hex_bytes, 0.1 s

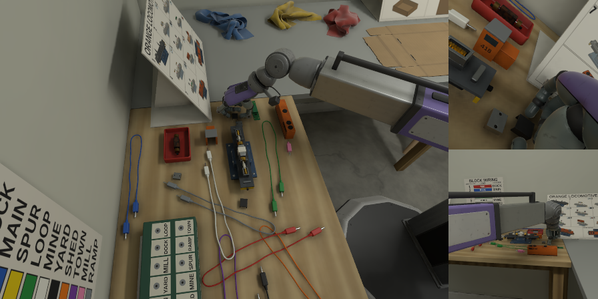R 36 629 546, 0 100 0, -100 0 1, 11, tips 17 26 104, 17 69 105, 6 36 86, -9 32 78, -18 32 70. Base. Camera 625, 0 83 56, 100 0 0

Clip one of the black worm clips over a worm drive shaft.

7FB7FE80A800800800F2D800800800800800800800800800800800800800800800800800800
